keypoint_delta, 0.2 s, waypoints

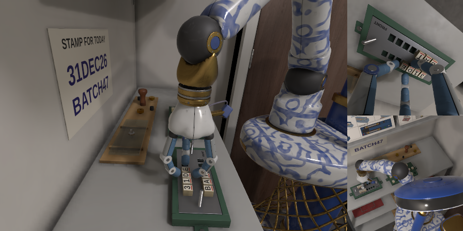R 41 264 330, -1 100 0, 1 0 -100, 30, tips 0 -24 147, 20 12 147, -20 11 146. Base. Camera 307, 2 40 91, 100 -5 0

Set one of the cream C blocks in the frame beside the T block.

R500500500500500505500500496t500498500i501501500m499501500 B500501500
